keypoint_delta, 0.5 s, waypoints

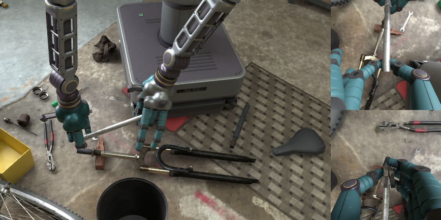R -270 1249 878, 5 100 0, -28 1 96, 20, tips 0 -21 230, 37 14 231, 0 27 235, -37 19 233. L -25 1185 939, -36 93 -10, -25 0 97, 0, tips 0 17 229, 37 -140 225, 0 -8 230, -37 -122 233. Camera 1402, 5 76 65, 100 -7 0

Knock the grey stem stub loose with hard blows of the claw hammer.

R510427496467501509475500480t500511496i500500500m500484495r500495498 L500500500499500505501499496t500505503i500476482m500498504r500458474
